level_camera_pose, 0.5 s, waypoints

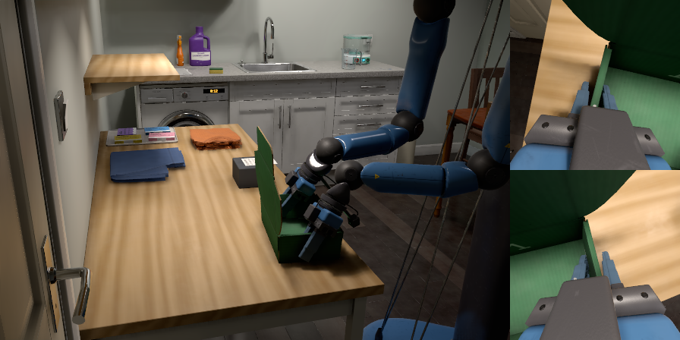R 86 586 1279, -56 82 7, -8 -14 99, 28. L 128 598 1041, -50 83 -26, -25 15 96, 25. Base. Camera 626, 0 34 94, 100 -1 0
R522647570444582507492486599028 L532649510450583474475515596025 B500500500

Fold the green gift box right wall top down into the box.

R521647570444582508493486599021 L532652510449581472474517595023
